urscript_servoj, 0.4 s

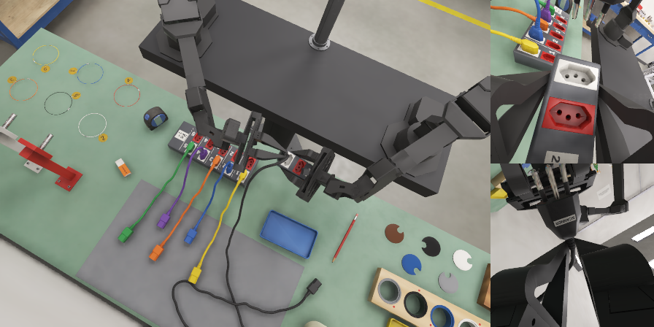R joints 42 38 69 108 60 -99, 418 77 242, -14 98 11, -95 -16 26, 8. L joints 29 18 102 69 62 87, 382 104 125, -18 -84 -51, -97 5 25, 49. Camera 692 78 856, -32 -11 -94, -47 88 6
servoj([0.7316, 0.6672, 1.2039, 1.8846, 1.0481, -1.7228]) # right
rq_move(223) # right
servoj([0.4978, 0.3068, 1.7839, 1.2006, 1.0870, 1.5186]) # left
rq_move(65) # left

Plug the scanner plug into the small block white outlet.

servoj([0.7476, 0.6940, 1.1917, 1.8996, 1.0725, -1.7485]) # right
rq_move(238) # right
servoj([0.5094, 0.2856, 1.7654, 1.1967, 1.0705, 1.5410]) # left
rq_move(82) # left
